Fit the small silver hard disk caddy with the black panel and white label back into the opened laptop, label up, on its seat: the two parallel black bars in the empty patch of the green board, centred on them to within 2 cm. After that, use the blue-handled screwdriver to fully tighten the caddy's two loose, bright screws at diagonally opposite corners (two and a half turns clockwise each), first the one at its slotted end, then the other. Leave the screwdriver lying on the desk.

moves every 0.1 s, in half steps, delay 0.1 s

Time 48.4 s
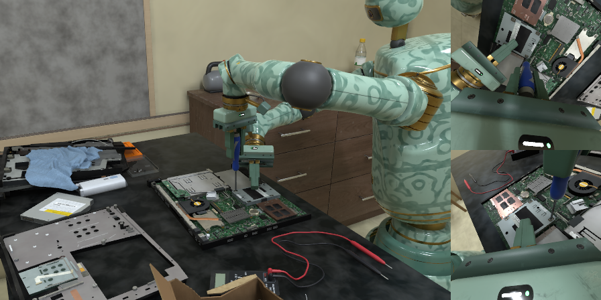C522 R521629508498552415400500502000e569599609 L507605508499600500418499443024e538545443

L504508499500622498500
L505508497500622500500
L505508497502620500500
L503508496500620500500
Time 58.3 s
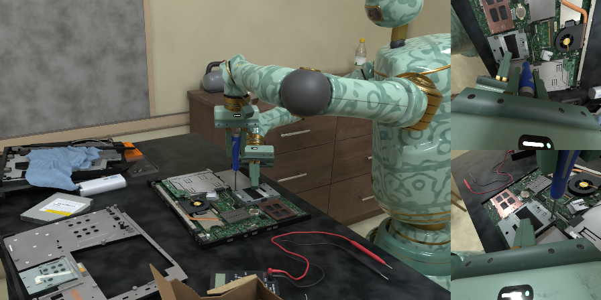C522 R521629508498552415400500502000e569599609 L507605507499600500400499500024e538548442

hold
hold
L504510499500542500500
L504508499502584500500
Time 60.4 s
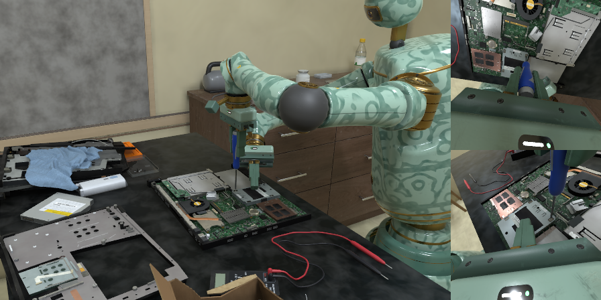C522 R520629508498552415400500502000e569599609 L508603507500600500452500588024e537554441

L519488473498442498500
L523494467498420498500
L526498466498406500500
L527498470498398500500
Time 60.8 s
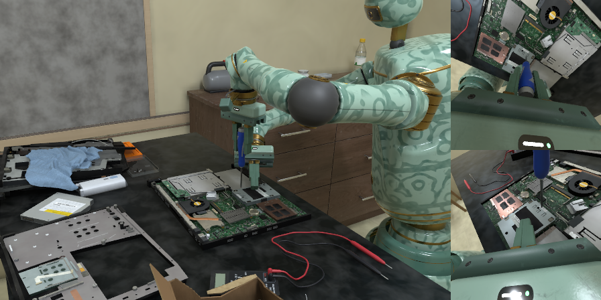C522 R520629508498552415400500502000e569599609 L512600501500600500422500563024e541550436

L530500478500396498500
L534500487500396498500e521474481
L537502496498394498500
L538502504498396498500
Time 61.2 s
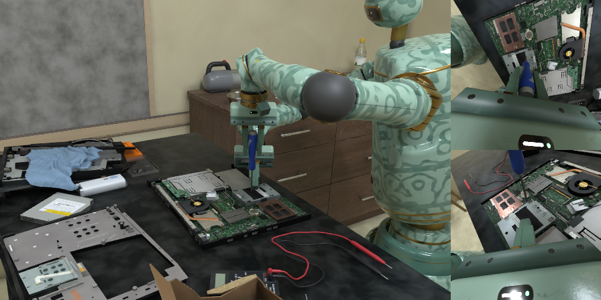C522 R520629508498552415400500502000e569599609 L518600497500600500400500493024e546546430

L539502512498398500500
L538504514498408500500
L536508516500422498500
L526514512500444498500
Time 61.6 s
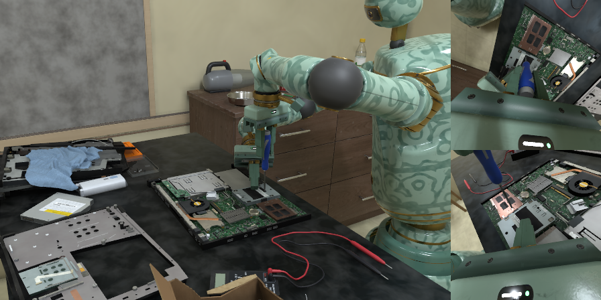C522 R521629508498552415400500502000e569599609 L526601498500600499430499429024e548540430

L517518507500466500500
L508512503500484500500
L504504501
hold
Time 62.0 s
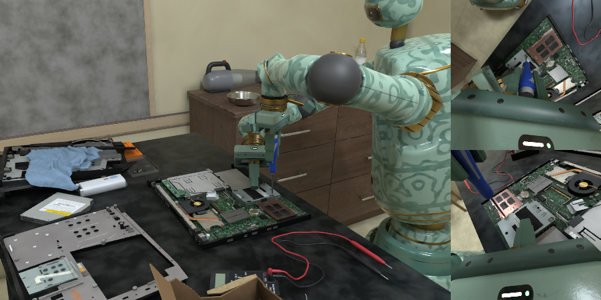C522 R520629508498552415400500502000e569599609 L530604500500600500453500412024e548539431

hold
L498500500
L496500501
L496502501
hold
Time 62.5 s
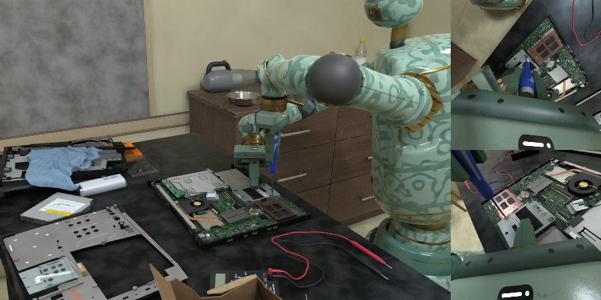C522 R521629508498552415400500502000e569599609 L530604500500600500453500412024e548540431

hold
L500500500
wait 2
L500504500
L500506500
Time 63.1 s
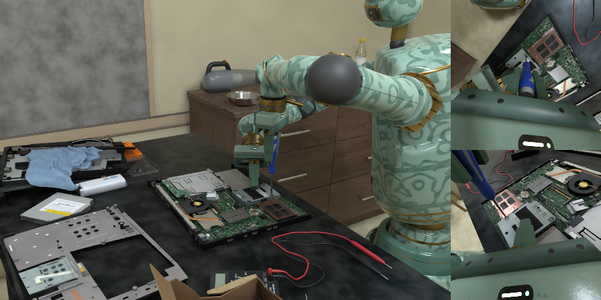C522 R520629508498552415400500502000e569599609 L530605501500600500453500412024e547540431

L502508500
L502508500500504500500
L502508500500520500500
L502508500500538498500
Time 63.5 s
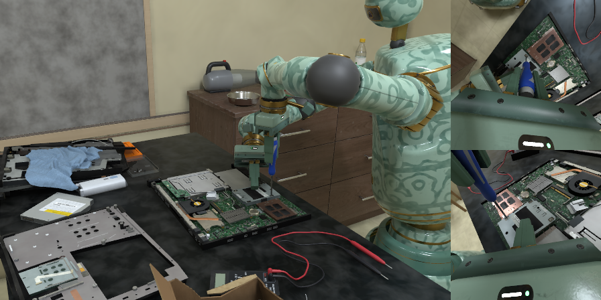C522 R521629508498552415400499502000e569599609 L530606501500600500451499413024e547540431

L502508500502548498500
L502508500502554498500
L504508501502570500500
L504508501500580500500
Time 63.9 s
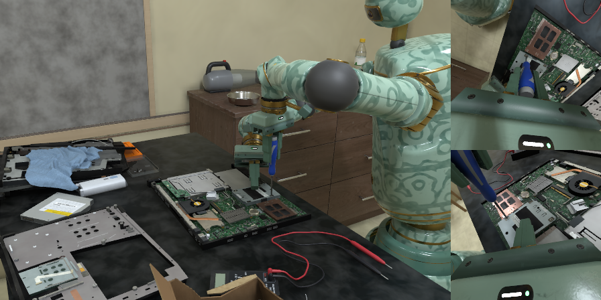C522 R521629508498552415400499502000e569599609 L530606501500600500423500436024e547542431

L502508500500556500500
L500508500500522498500
hold
hold
